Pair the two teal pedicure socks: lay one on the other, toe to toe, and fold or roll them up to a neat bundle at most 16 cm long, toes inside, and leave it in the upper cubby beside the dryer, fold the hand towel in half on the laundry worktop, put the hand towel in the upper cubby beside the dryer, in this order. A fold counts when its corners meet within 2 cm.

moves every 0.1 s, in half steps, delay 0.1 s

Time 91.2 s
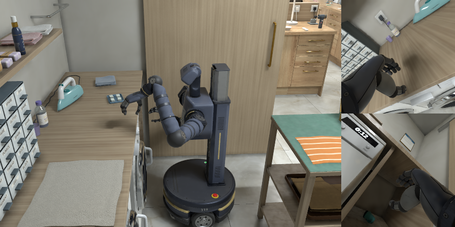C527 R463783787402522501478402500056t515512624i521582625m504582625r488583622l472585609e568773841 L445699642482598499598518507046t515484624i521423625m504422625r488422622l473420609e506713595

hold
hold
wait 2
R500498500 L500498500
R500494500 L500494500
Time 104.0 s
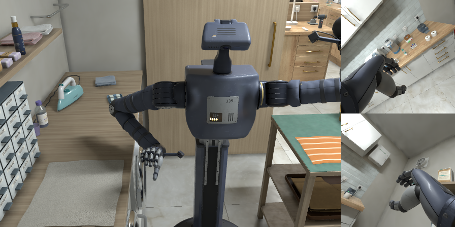C527 R484683490491520402498402480056t515512624i521582625m504582625r488583622l472585609e437672598 L627599459500598482501518598046t515484624i521423625m504422625r488422622l473420609e678613515

L496500496 B500500457
R498500500 L496500498 B500500449
R498500502 B500500441
B500500435
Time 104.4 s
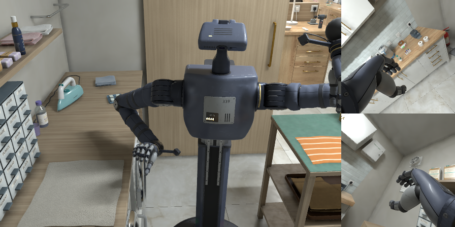C527 R473683500477521405495402480056t515512624i521582625m504582625r488583622l472585609e444672617 L609599449497598482515518597046t515484624i521423625m504422625r488422622l473420609e667613494

B500500430
B500500426
B500500422
R499500503 L498498501 B500500421
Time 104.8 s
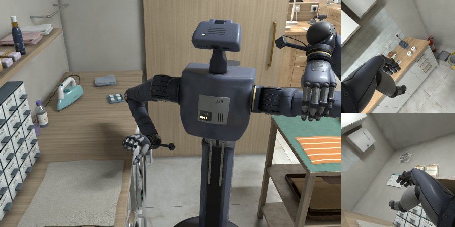C527 R461683516460521411492402481056t515512624i521582625m504582625r488583622l472585609e453672634 L586599440494598483533518593046t515484624i521423625m504422625r488422622l473420609e653613476

B500500421
B500500422
B500500424
B500500429
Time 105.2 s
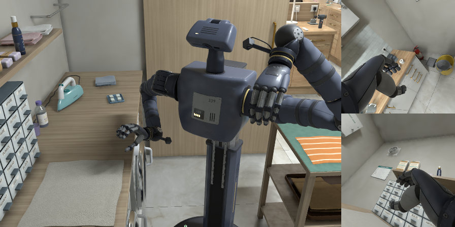C527 R451683539440521423487402484056t515512624i521582625m504582625r488583622l472585609e471671655 L554599435490598485554518582046t515484624i521423625m504422625r488422622l473420609e628613454

B500499434
B500499440
R501500499 B500499448
L503500500 B500499457
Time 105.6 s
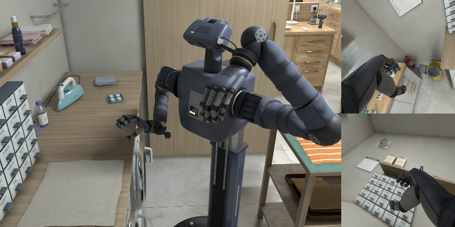C527 R447683560425521437484402487056t515512624i521582625m504582625r488583622l472585609e491671670 L526599438488598487570518569046t515484624i521423625m504422625r488422622l473420609e603613441

B500499466
B500499475
B500499485
R500500497 L503500500
